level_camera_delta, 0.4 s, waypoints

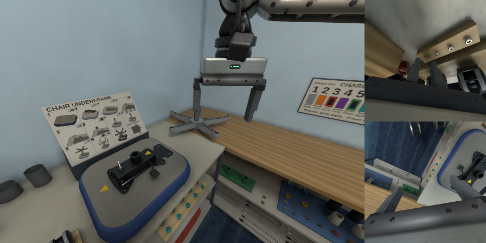R 95 118 261, 0 100 0, -100 0 3, 110. L -571 500 32, 0 92 -40, 100 0 0, 24. Base. Head 2 27. Camera 550, 0 46 89, 100 0 0

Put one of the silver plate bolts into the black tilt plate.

R500500500 L500509496500500500500
